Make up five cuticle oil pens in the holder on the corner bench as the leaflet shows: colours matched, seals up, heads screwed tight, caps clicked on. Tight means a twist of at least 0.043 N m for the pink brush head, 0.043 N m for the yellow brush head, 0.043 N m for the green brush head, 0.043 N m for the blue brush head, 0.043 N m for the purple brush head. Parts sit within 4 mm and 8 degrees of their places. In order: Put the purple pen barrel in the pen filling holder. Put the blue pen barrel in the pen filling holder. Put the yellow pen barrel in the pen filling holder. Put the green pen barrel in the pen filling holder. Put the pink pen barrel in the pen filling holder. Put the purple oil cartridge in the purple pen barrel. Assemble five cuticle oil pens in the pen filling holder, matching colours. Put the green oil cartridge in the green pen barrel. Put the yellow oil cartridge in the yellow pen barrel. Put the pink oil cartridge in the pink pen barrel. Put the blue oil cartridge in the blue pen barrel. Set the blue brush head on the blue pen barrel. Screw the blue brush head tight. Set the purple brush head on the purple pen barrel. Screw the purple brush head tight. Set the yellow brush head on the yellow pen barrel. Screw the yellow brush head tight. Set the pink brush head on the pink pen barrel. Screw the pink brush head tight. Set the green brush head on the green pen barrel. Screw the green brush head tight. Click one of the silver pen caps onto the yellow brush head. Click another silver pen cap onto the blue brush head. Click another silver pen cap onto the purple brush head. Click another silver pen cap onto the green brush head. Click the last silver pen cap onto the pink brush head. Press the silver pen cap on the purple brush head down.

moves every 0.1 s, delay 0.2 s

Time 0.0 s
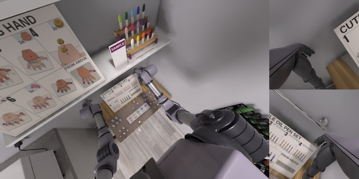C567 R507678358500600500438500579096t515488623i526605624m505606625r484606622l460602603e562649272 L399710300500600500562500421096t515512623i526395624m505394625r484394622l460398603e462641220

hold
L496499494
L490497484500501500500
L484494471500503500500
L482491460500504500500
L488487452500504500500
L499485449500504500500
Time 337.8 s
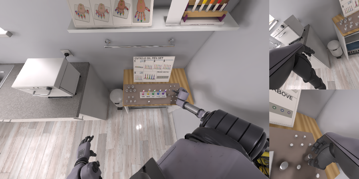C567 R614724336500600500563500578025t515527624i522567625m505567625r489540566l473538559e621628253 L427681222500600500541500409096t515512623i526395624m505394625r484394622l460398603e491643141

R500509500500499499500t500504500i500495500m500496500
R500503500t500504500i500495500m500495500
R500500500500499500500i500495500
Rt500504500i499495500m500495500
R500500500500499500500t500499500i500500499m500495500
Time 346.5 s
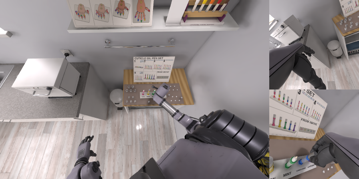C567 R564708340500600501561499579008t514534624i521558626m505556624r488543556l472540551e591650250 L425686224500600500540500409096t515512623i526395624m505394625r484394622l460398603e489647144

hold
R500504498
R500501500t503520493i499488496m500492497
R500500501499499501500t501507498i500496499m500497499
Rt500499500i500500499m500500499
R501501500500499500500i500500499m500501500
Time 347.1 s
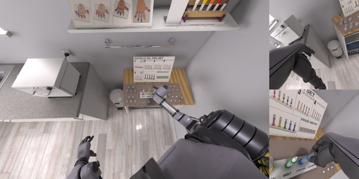C567 R565703338500600501561499579008t514535624i521558626m505557625r488543556l472540551e593646248 L427681222500600500541500409096t515512623i526395624m505394625r484394622l460398603e491643141

Rt500500499i500501500m500501500
R500500500t500500499i500501500m500501500
Rt500498500i500503500m500503500
Rt501494500i501508500m500508500r500499503l500499502
Rt501492500i501509500m500510500r500499505l501498505
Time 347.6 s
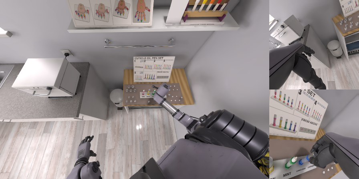C567 R566703338500600500560500580013t514532624i522560626m505558625r488543556l472540551e593646248 L427681222500600500541500409096t515512623i526395624m505394625r484394622l460398603e491643141

R500494500t501497500i500503500m500504500r500499505l501498505
R500484500500501500500i500501500m500502501r500499505l500499505
R509477500500503500500i500499500r500499505l500500504
R523476500500504500500r500499504
R539486501499505500500r500499503
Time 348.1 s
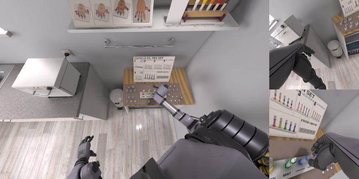C567 R565700338500600500560500580026t515526624i522567626m505567625r488541561l473538556e594646249 L427681222500600500541500409096t515512623i526395624m505394625r484394622l460398603e491643141

R550500501499506500500
R552512501500508500500
R553519499500509500500
R551522495500510500500
R552524490500510500500
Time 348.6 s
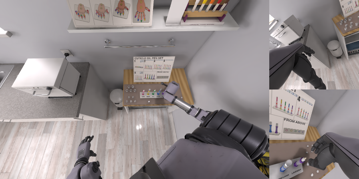C567 R586696339500600500569500573026t515527624i522567626m505567626r489540566l473538559e617632255 L427681222500600500541500409096t515512623i526395624m505394625r484394622l460398603e491643141

R549525485500510500500
R547527481500510499500
R543528480500508499500
R540530479500507500500
R532526483500505500500
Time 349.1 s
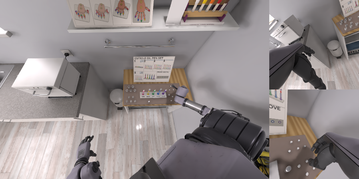C567 R612709333500600500580500559026t515527624i522567626m505567626r489540566l473538559e627621255 L427681222500600500541500409096t515512623i526395624m505394625r484394622l460398603e491643141

R521522489500504500500
R510515495
hold
R501501499
hold
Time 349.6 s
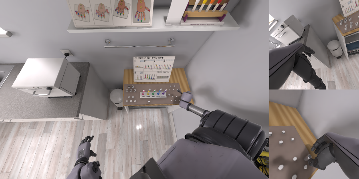C567 R626722326499600500585501552026t515527624i522567626m505567626r489540566l473538559e626623251 L427681222500600500541500409096t515512623i526395624m505394625r484394622l460398603e491643141

hold
R499507501
R499515502i500498500m500498500
R499517501t500504501i499494500m500494500
R500514500
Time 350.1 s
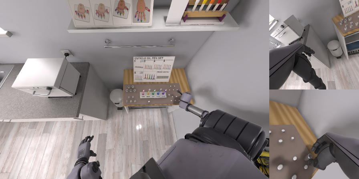C567 R627724326500600500585500552026t515527624i522567626m505567626r489540566l473538559e625625250 L427681222500600500541500409096t515512623i526395624m505394625r484394622l460398603e491643141

R501508500t500505500i499494500m500494500
Rt500506500i499494500m500494500
R500500500500499500500t500506500i499494500m500494500
Rt500501500i500498500m500494500
R500500500500499500500t501505499i500496499m500498499
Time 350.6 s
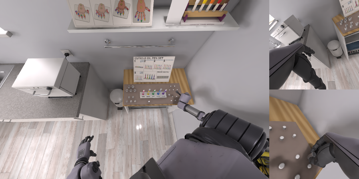C567 R627729326500600500585500552012t515532625i522560626m505558626r489540566l473538559e620630250 L427681222500600500541500409096t515512623i526395624m505394625r484394622l460398603e491643141

Rt501511496i499494497m500497497r500500498l500500499
Rt502516495i499492497m500495497r500500497l500500497
Rt501513496i499493498m500496498
R500498500t501511497r500500497
R499490501m500495498r500500497l500500498
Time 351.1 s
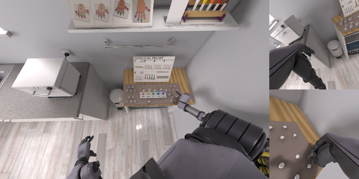C567 R627729326500600500585500553009t515534625i521559626m505557625r489540564l473538557e620629250 L427681222500600500541500409096t515512623i526395624m505394625r484394622l460398603e491643141

R496480503i499492497l500500498
R487471510t502511497r500500497l500500498
R477466517t502512496l500501498
R468467522500500500500t502514495r500501497l500501498
R463468523t502515495i499491497m500494497l500501498
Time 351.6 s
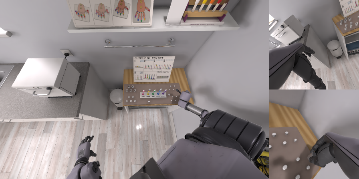C567 R623720329500600500585500553009t514533625i521558626m505557625r489540560l473538554e625625251 L427681222500600500541500409096t515512623i526395624m505394625r484394622l460398603e491643141

R458469520t502516495r500501498l500501498
R457471514r500501499
R455473508t502515495r500501499l500501499
R454475503r500502499
R453476500
